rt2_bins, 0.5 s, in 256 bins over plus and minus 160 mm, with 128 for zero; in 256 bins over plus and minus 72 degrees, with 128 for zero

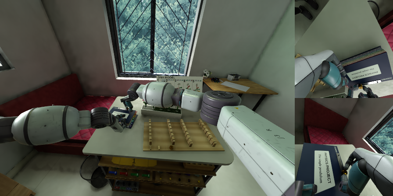R 889 156 53, 0 -2 -100, 82 57 -1, 8, tips 25 38 133, 26 79 135, 9 54 92. L 763 166 76, 94 -25 -25, 30 19 94, 0, tips 22 -43 153, 24 -72 155, 9 -54 93. Base. Head 0 32. Camera 241 -1 573, 85 0 -53, 0 -100 0

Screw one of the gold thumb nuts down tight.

0 128 127 128 128 128 109 255 130 142 121 131 115 121 128 127 125 128 128 128 128 128 128 239 128 128 128 128 127 128 128 128 128 128 128 128 128 128
